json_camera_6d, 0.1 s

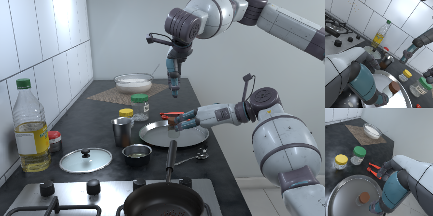R 43 -70 1065, 1 95 32, 2 -32 95, 80, tips 21 8 153, 34 108 155, 9 108 155. L 97 40 1007, -45 20 87, 85 -18 49, 79, tips 21 -8 153, 30 -108 155, 6 -108 155. Camera 1358, -2 -95 -31
{"right": {"position": [0.043, -0.070, 1.065], "rotation": [-1.000, 0.008, 0.021, 0.018, -0.318, 0.948], "gripper": 0.080, "thumb": [0.021, 0.008, 0.153], "index": [0.034, 0.108, 0.155], "middle": [0.009, 0.108, 0.155]}, "left": {"position": [0.097, 0.040, 1.007], "rotation": [-0.259, -0.962, 0.089, 0.853, -0.184, 0.489], "gripper": 0.079, "thumb": [0.021, -0.008, 0.153], "index": [0.030, -0.108, 0.155], "middle": [0.006, -0.108, 0.155]}}

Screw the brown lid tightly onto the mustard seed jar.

{"done": true}
